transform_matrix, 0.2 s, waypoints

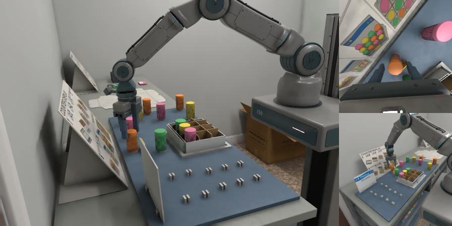R 664 -144 88, 0 1 -100, -73 -68 0, 62. Camera 827 777 467, -30 -90 -32, -94 34 -5
matrix: 0.684 -0.729 -0.005 0.664 -0.729 -0.684 0.007 -0.144 -0.008 -0.001 -1.000 0.088; gripper: 0.062

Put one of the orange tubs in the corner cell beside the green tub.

matrix: 0.685 -0.729 -0.002 0.664 -0.729 -0.684 0.007 -0.144 -0.006 -0.003 -1.000 0.085
